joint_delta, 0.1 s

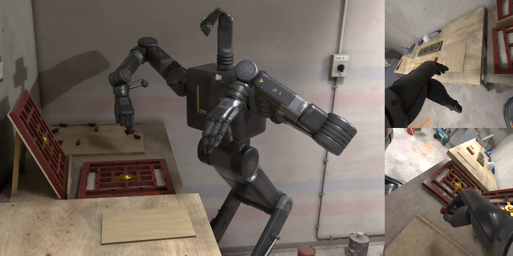R joints 46 115 -51 140 124 -45 -45, 240 -301 969, -3 -1 -100, 49 87 -2, 0, tips 15 37 124, 16 59 125, 7 44 65, -10 41 57, -21 41 52. L joints 78 69 -39 142 80 -103 64, 336 254 1082, 0 0 -100, -100 0 0, 96, tips 15 12 123, 21 -106 124, 4 -106 125, -13 -107 122, -28 -104 102. Torso joints 275. Base. Camera 1240 1021 1497, -69 -66 -30, -70 72 2

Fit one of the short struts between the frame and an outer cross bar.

R408363706532367432775501t501513496i502488496m500501498r499501499l500500500 L500500500500501500500500 B500500500
